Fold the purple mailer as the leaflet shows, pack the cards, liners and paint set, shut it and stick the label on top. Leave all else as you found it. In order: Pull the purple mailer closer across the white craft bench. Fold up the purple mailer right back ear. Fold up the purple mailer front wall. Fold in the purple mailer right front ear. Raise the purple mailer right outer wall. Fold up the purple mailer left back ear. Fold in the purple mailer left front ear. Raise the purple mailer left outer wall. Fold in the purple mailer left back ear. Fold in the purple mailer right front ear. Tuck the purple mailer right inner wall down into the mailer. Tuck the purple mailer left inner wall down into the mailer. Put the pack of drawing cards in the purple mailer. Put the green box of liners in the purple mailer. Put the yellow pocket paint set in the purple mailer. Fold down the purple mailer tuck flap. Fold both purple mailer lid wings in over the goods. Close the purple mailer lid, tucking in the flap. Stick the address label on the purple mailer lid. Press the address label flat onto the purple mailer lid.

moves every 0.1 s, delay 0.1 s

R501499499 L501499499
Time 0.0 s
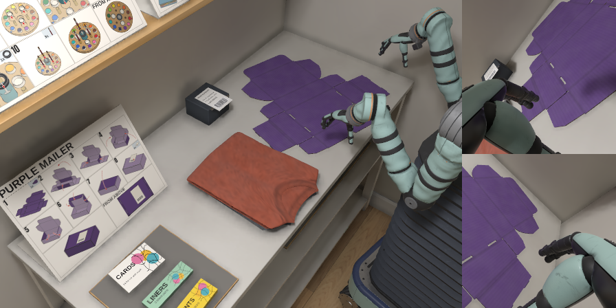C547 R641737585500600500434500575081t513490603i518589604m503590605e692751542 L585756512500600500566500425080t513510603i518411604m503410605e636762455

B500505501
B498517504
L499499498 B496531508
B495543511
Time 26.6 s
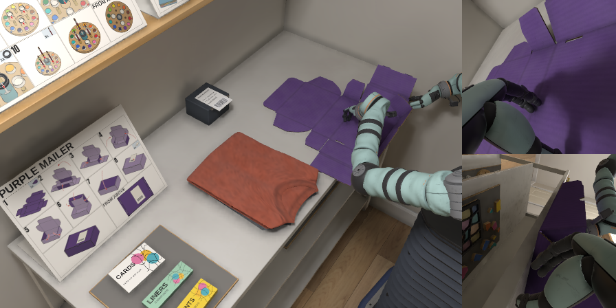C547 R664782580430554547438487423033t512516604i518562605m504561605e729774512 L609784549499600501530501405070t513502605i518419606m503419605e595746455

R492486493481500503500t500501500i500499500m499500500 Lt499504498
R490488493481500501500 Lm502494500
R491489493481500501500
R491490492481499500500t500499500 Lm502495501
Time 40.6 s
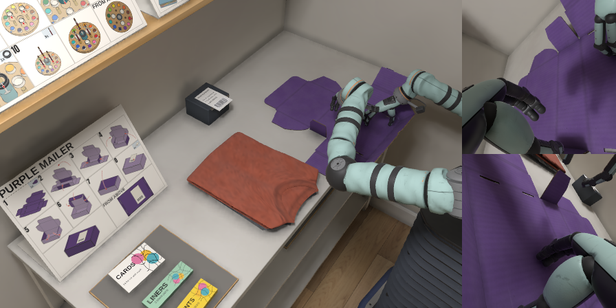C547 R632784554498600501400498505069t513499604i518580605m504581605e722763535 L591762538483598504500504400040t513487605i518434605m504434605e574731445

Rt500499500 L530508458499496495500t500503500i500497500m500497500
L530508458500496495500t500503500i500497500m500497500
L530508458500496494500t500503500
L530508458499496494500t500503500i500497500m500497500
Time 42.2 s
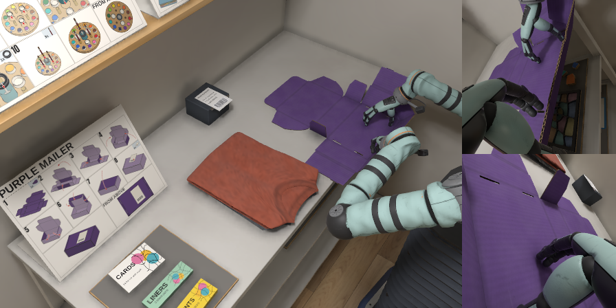C547 R632784553498600501400498505071t513497605i518580605m503581605e722763535 L618773500499600503513503401054t512494605i518427605m503427605e574747421

L481522514502500500500
L480514513502497500500
Rt500502500i500498500m500499500 L481503514503495501500
Rt500506501i500495501m500498500 L482494516503496501500
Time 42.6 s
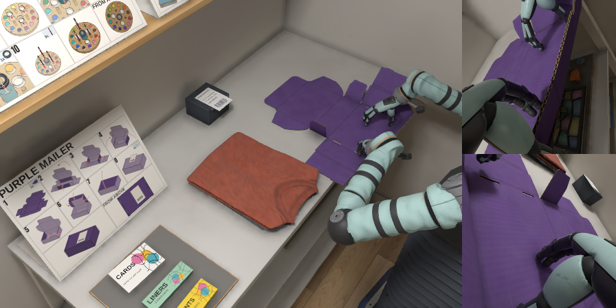C547 R632784553499600501400499505071t513498605i518580605m503581605e722763535 L610781506499600505515506401055t513495605i518427605m503427605e574749418

Rt500511501i500492501m500496500 L484487519501498500500
Rt500510501i500495501 L489484526
Rt500508501m500497501 L496483532
Rt500506500i500497500 L506486533
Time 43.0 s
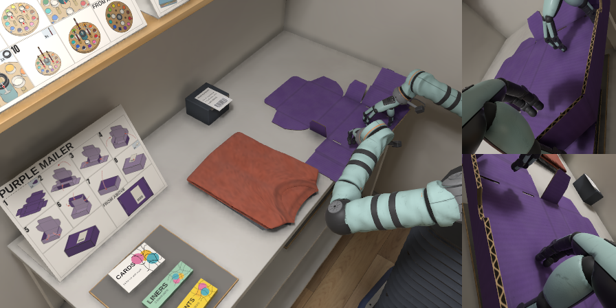C547 R632784553499600501400499505067t513499605i518578606m503580605e721763535 L603776516499600507518507402055t512495604i518427605m503427605e573746424

Rt500504500i500498500m500498500 L515491533
Rt500503500i500499500 L521497528t501499500
Rm500499500 L525501522t501498500
Rt500502500i500501500 L525504515
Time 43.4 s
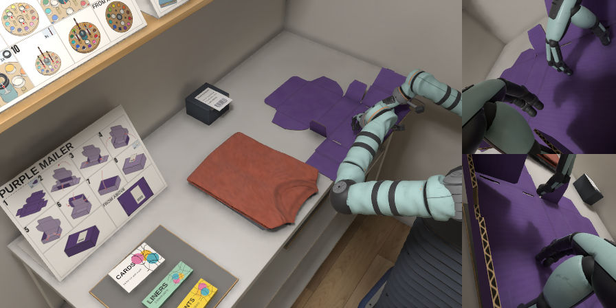C547 R632784553499600501400499505067t513500605i518578606m503580605e721763535 L610773529499600507518507402056t512496604i518427605m503427605e578744438

Rt500501500 L520505508
Rm500499501 L501499498
Ri500501500m500499501 L480494488
Rt500499500 L470495477t501499500
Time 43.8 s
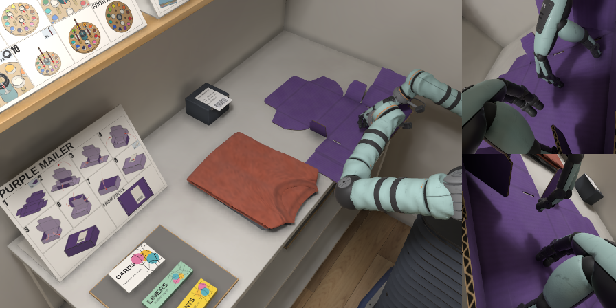C547 R632784554499600500400499505067t513500605i518578606m503581605e721763535 L614774531499600507518507402054t512494604i518427605m503427605e582745443

L469498468500501501500t501498500i500501500m500501500
L471500465499505503500t500499500e477492463
Ri500502500 L473501467497510506500t500499500i500502500m500502500
L474501471496513508500t500496500i500503500
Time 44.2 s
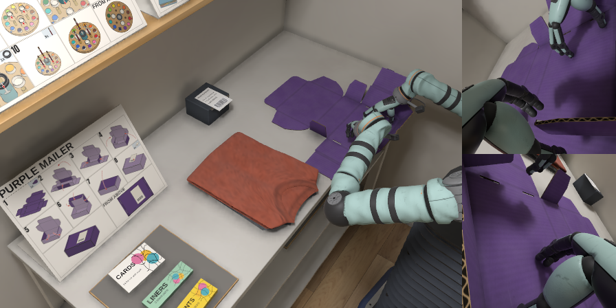C547 R632784554499600501400499505067t513500605i518578606m503580605e722763535 L601774517496600507512507401052t513493604i518428605m503427605e573743428

L476500474496515509500t500498500m500503500
L481500476497516510500t500496500i500503500m500501500
L488501478498515510500t500492500i500505500m500503500
L499502480500514511500t500499500i500501500m500501500
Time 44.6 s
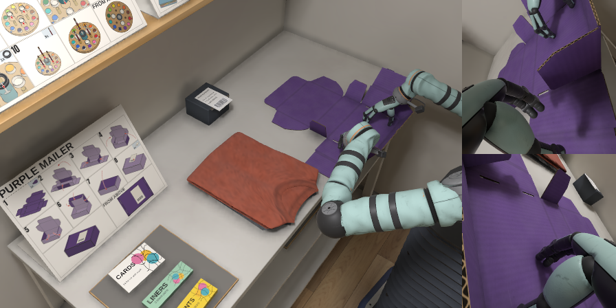C547 R632784554499600501400499505068t513500605i518579606m503580605e721763535 L591774506482598505489503401047t513490604i518431605m503430605e566737415

L508503483503513513500m500502500
Rm500500501 L513503484504512513500
L515503484504512513500i500500501m500502500
L515504485505513513500i500501500
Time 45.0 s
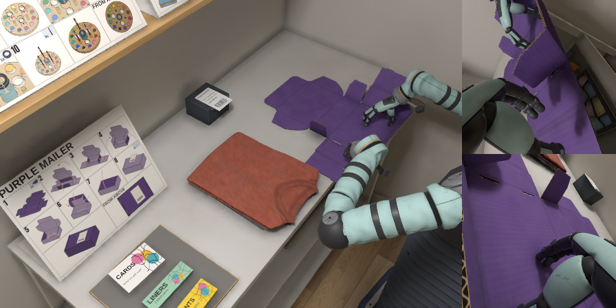C547 R632784554499600501400499505068t513500605i518579606m503580605e721763535 L594775498466593514469503405044t513489604i518432605m503431605e565737407

L514504485505513513500i500501500m500501500
L514505485505512513500t500495500i500503500m500501500
L514506486505511513500t500499500i500501500
L513512489506510514500t500496500i500503500m500502500
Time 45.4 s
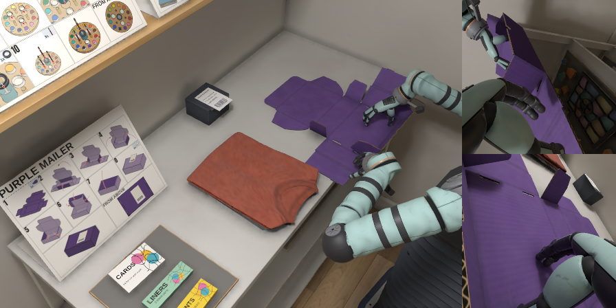C547 R632784554499600501400499505068t513500605i518579606m503580605e721763535 L599777493453584528453503412043t513489604i518433605m503433605e567740400

L512518494508508514500t500501500i501500500m500501500
L511522497510506514500i500499500
L510525499511505515500t500501500i500499500
L509526501511504515500
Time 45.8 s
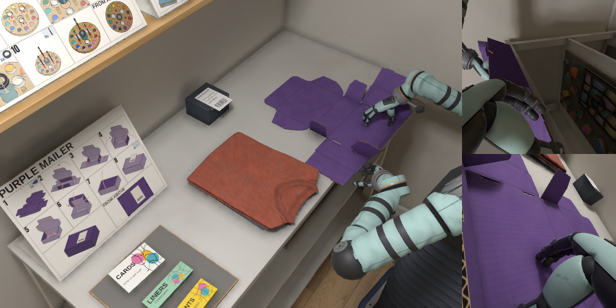C547 R632784554499600501400499505068t513500605i518579606m503580605e721763535 L604786490440566545441501419040t513487604i518434605m504434605e573748394

L507525503510504514500t500499500i500501500e519519493
L497516509507503510500t500495500i500503500m500502500e508508502
L486507516504502505500t500498500i500502500e498500509
L482500518t500494500i500504500m500502500e493496511
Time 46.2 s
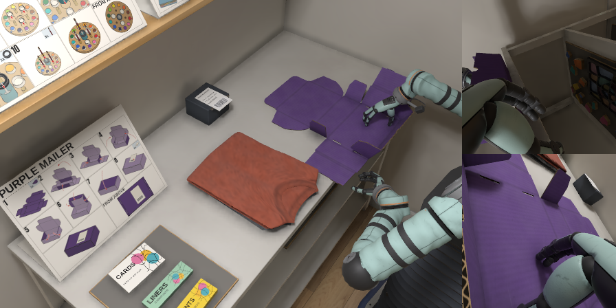C547 R632784553499600501400499505068t513500605i518580606m503580605e721763535 L604794493432548556437500423037t513485605i518435605m504435605e580756391

L483493515501499500500t500501500i500501500e491493511
L490487508500498499500t500501500e492493507
L497483503500498498500t500502500m500501500e494494503
L500480501500498498500
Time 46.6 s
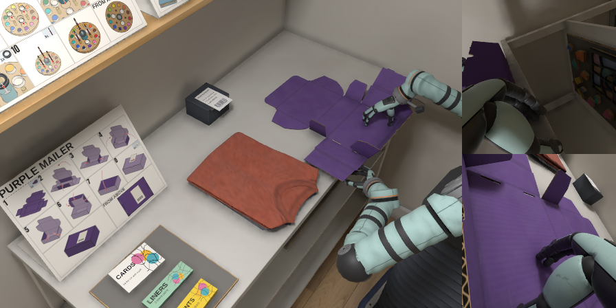C547 R632784554499600501400499505068t513500605i518580606m503580605e721763535 L598791498432548555438501422035t513484605i518437605m504436605e577753395

L501480501500498497500i500501500m499500500
L502482502503498493500t500499500m499501500
L503483504506499489500
L504484505508500485500t500495500i500503500m499501500
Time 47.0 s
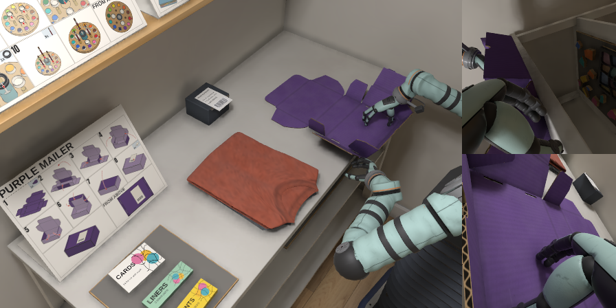C547 R632784554500600501400499505068t514501605i518580606m502581605e721763535 L599784499434551555440508421034t513485605i518438605m505438605e575751395

L504485507509501483500t500490498i500506499m499503499
L505487509508500483500t501487497i500508498m499504499
L506488510506500482500t500501500i500499500m499500500
L506489510505500482500m499498501
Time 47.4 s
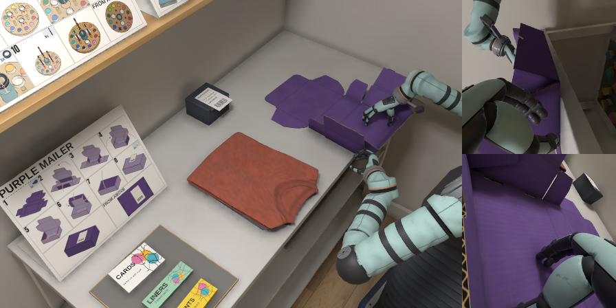C547 R632784554500600501400499506067t513501605i518580606m502581605e721763535 L601778502448559562444532423019t513475603i518444604m504442604e576752393

L506490511505501482500i500496501
L506490513502502482500m499497501
L506491515499502482500t500501500
L506492517498502482500e490491519
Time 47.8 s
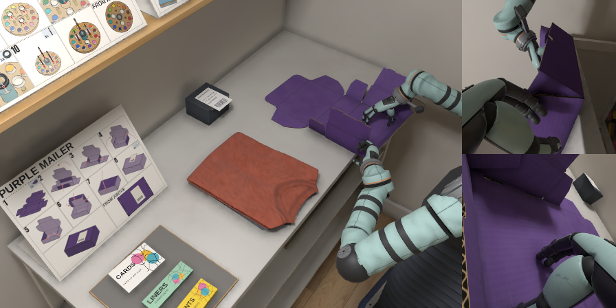C547 R632784554500600501400499506068t513501605i518580606m502581605e721763535 L604774507467568566454549426028t513481604i518440605m503440605e577753394

L507493518496501483500e489489523
L508495519490499488500m501501500e489487531
L509498521486497492500e490486539
L510500520485496494500i500496501
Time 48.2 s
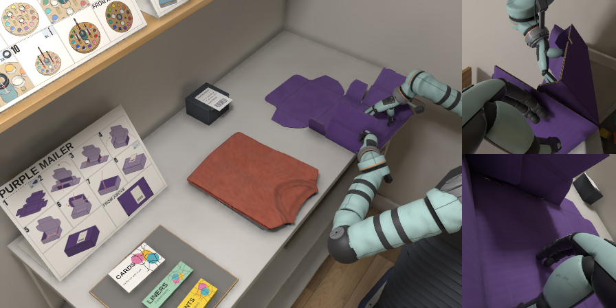C547 R632784554500600501400500506068t513501605i518580606m502581605e721763535 L607773515484580558466551421027t513481604i517444604m503439606e572748405

L508500515488497496500i500494502
L502499502497499500500i501492502
L496499489506502505500i501489502
L493499480512504508500i501490501
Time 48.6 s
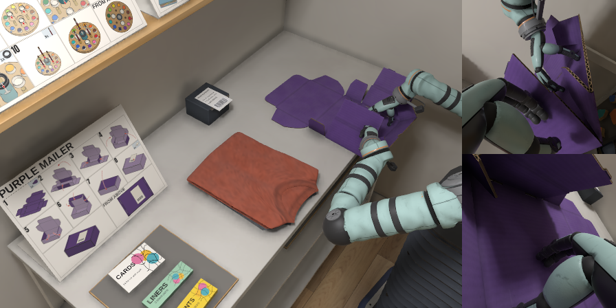C547 R632784554499600501400499505068t514501605i518580606m502581605e721763535 L609773518485586549470544415027t513481604i517444605m504440605e570745415

L491500477513504509500i501492501m500499500
L493502477509502512500t500501500
L495504479505500515500t500502500i500496500
L496506481501498517500i500498500m500499500
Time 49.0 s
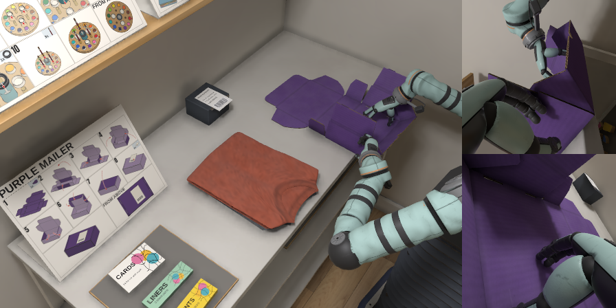C547 R632784554499600501400499506068t513501605i518580606m502581605e721763535 L605773509475574562459550424032t513482604i518435606m504439606e572748400

L498507481498496517500i500499499
L507506476494494514500i500501499m500499499
R502504499 L515504472491493509500t500502500i500503499m500498499
R502495499 L516498478489494502500m500498500e503505502
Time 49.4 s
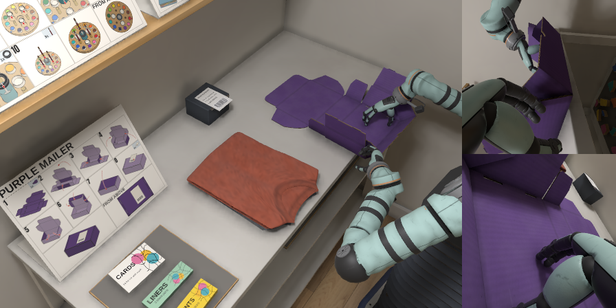C547 R632784554500600501400499505068t513501605i518580606m502581605e721763535 L606776499455570556455536419034t513483604i518434605m504439605e576751393

R500487500501499500500 L512492487487496496500
R493487501503493501500 L506487495486498491500
R487493500505487502500i500501500m500501500 L502483501486499488500t500501500m500499500
R485497499506484502500i500499500m500499500 L501482504486500488500
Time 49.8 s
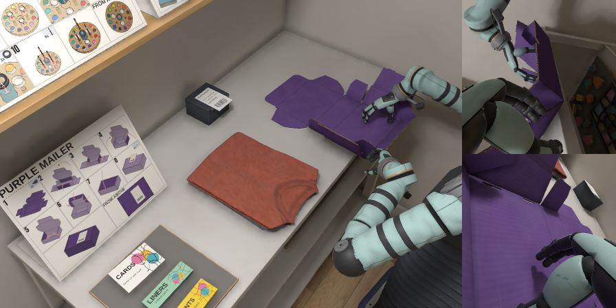C547 R630780554499600504400499498068t513499605i518580606m503580606e720762537 L610773494459582539461523411035t513485604i518436605m504437605e575751397

R486498500506485502500i500499500 L501483504487500488500
R491498500504491502500 L501489502492500492500
L501495500
hold
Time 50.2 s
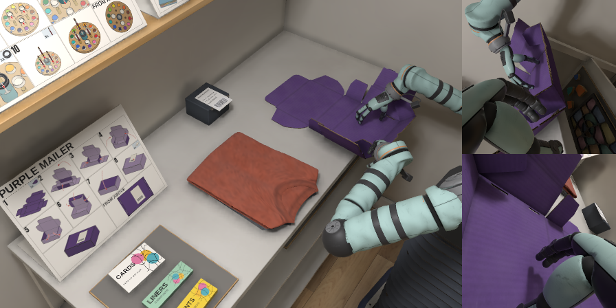C547 R624780554495599510402497481068t513499605i518579606m503580606e716760539 L610768495471592526464515408036t513485604i518436605m504436605e569744406

hold
hold
hold
R501500499
L501500499
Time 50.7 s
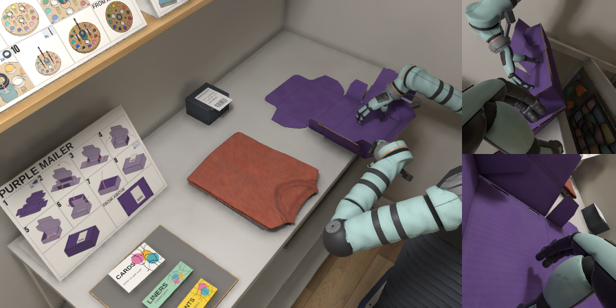C547 R624780554495599510402497481068t513499605i518579606m503580606e716760539 L610768495471592526464515408036t513485604i518436605m504436605e569743406

hold
hold
R501499500
hold
R497498500501496500500t500502500 L501494502497500497500t500501500i500499500m500499500
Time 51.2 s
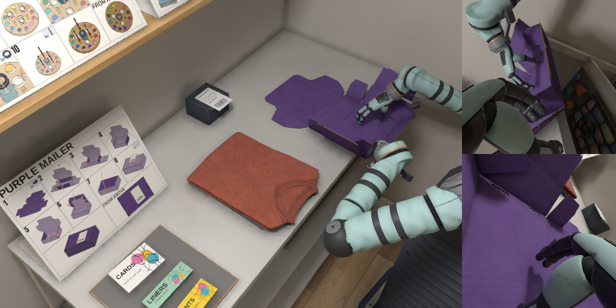C547 R625780554495599510402497481068t513499605i518579606m503580606e716760539 L610768495471592526464515408036t513485604i518436605m504436605e569743406

R491498500504489501500t500506500i500497500m500498499e489499500 L500487507491500492500
R486499500506485502500t500501500i499500500m500500499 L500481515488500489500t500502500i500498500m500498500
R485499500507484503500t499499500i500500499 L500477522488500487500
R485498500507484503500i500501500m500500501 L495478528489501487500
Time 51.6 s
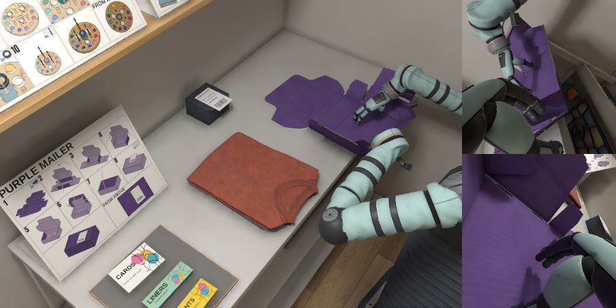C547 R621780555492599514406497467063t513503605i518578606m503578605e712759539 L610764498481597516465508407038t513486604i518435605m504435605e566737413

R485498500506484503500m500499501 L486482534492504490500
R485498500506484503500i500499500m500499500 L476488536497507493500t500497500i500502500m500501500
R485498500507484502500i500499500 L468496534502509496500t500492500i500505500m500503500
R487500500506485502500t500501500 L463501533505511499500t500498500i500501500m500501500
